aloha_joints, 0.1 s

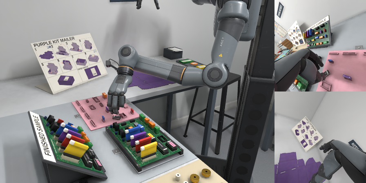R joints 49 74 -17 116 -110 93 -136, 508 -196 1239, 0 0 -100, 100 0 0, 96, tips 17 -13 122, 29 106 123, 6 107 125, -18 107 121. L joints 2 27 -7 99 -13 -102 95, 469 464 905, 1 6 -100, 2 -100 -6, 20, tips 17 -28 123, 25 -65 124, 6 -64 124, -13 -40 67. Torso joints 755. Base. Camera 159 1225 1342, 26 -88 -41, -96 -28 0
[0.030, 0.473, -0.119, 1.730, -0.230, -1.779, 1.661, 0.21, 0.017, -0.028, 0.123, 0.025, -0.065, 0.124, 0.006, -0.064, 0.124, -0.013, -0.040, 0.067, 0.861, 1.291, -0.305, 2.030, -1.913, 1.625, -2.378, 1.00, 0.017, -0.013, 0.122, 0.029, 0.106, 0.123, 0.006, 0.107, 0.125, -0.018, 0.107, 0.121, 0.755, 0.000, 0.000, 0.000]

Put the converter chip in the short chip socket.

[0.024, 0.462, -0.130, 1.690, -0.239, -1.739, 1.681, 0.21, 0.017, -0.028, 0.124, 0.025, -0.064, 0.124, 0.006, -0.064, 0.124, -0.013, -0.040, 0.067, 0.861, 1.291, -0.305, 2.030, -1.913, 1.625, -2.379, 1.00, 0.017, -0.013, 0.122, 0.029, 0.106, 0.124, 0.006, 0.107, 0.125, -0.018, 0.107, 0.121, 0.755, 0.000, 0.000, 0.000]
